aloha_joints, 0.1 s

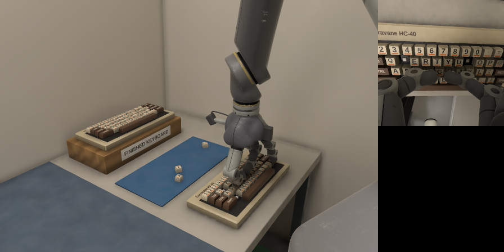R joints -5 32 -18 124 8 28 39, 491 -104 45, 2 -6 -100, 33 -94 7, 10, tips 0 -18 157, 30 112 166, 0 15 160, -30 111 167. Torso joints 812. Camera -16 405 497, 76 -51 -41, -56 -83 0
[-0.088, 0.560, -0.323, 2.167, 0.147, 0.487, 0.679, 0.06, 0.000, -0.018, 0.157, 0.030, 0.112, 0.166, 0.000, 0.015, 0.160, -0.030, 0.111, 0.167, 0.812]

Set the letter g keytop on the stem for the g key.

[-0.079, 0.555, -0.318, 2.167, 0.148, 0.492, 0.669, 0.07, 0.000, -0.018, 0.157, 0.030, 0.120, 0.160, 0.000, 0.016, 0.160, -0.030, 0.119, 0.162, 0.812]
